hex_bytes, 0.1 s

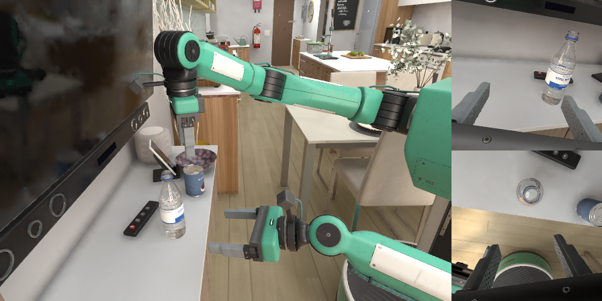R -100 254 561, -1 100 2, -30 -2 95, 70. L -19 392 427, -94 17 29, 29 1 96, 95. Camera 1214, -1 44 90, 100 3 0

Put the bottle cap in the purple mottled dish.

7B87E87D98008008005D1800800800800800800233
